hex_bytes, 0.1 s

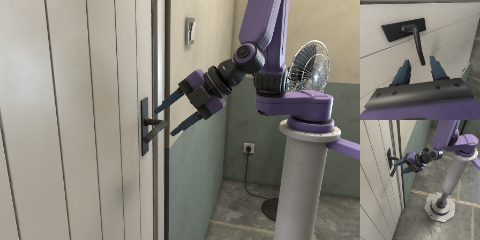R -22 195 637, -74 65 16, 62 76 -20, 50. Camera 1251, 1 29 96, 100 -2 0

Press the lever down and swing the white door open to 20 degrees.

80D8188D38487C57A9784
